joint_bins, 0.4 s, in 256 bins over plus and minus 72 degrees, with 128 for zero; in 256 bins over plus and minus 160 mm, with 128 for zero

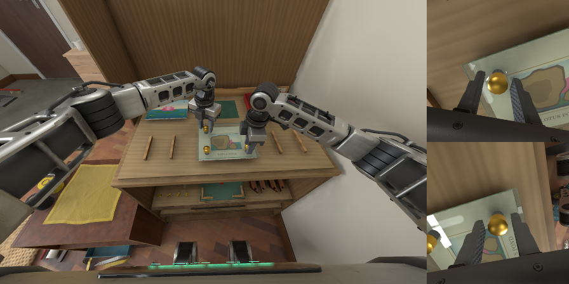R joints 54 33 -62 100 62 -101 149, 437 -139 851, 0 0 -100, -100 4 0, 36. L joints 77 5 -86 55 -102 84 -160, 539 21 850, 0 0 -100, -51 -86 0, 36. Torso joints 405. Base. Camera 116 -1 1272, 63 -1 -78, -2 -100 0

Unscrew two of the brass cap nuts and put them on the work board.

135 130 119 128 133 133 72 42 125 128 134 128 122 131 187 41 128 128 128 128
